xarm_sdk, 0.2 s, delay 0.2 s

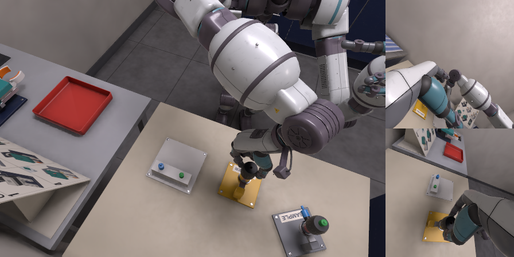R 836 -97 139, 19 20 -96, -56 -78 -27, 22, tips 21 30 153, 22 88 155, 9 56 79. L 628 113 362, 8 -100 -5, -99 -8 -6, 119, tips 21 13 152, 30 -130 154, 6 -130 154. Camera 1098 -239 744, -52 -5 -85, -12 99 2
right.set_servo_cartesian([836.0, -97.0, 139.4, -164.2, -1.8, -36.3])
right.set_gripper_position(155)
right.move_thumb(21.0, 29.8, 153.0)
right.move_index(22.1, 88.4, 154.7)
right.move_middle(9.1, 55.6, 78.8)
left.set_servo_cartesian([628.3, 112.8, 362.2, -129.0, -85.2, -136.4])
left.set_gripper_position(850)
left.move_thumb(21.4, 13.5, 151.9)
left.move_index(29.9, -129.6, 153.6)
left.move_middle(5.8, -130.1, 154.5)

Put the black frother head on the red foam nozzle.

right.set_servo_cartesian([838.3, -96.8, 136.7, -164.0, -1.7, -35.7])
right.set_gripper_position(164)
right.move_thumb(21.0, 28.7, 153.0)
right.move_index(22.1, 89.5, 154.7)
left.set_servo_cartesian([629.0, 112.7, 361.9, -129.4, -85.2, -136.1])
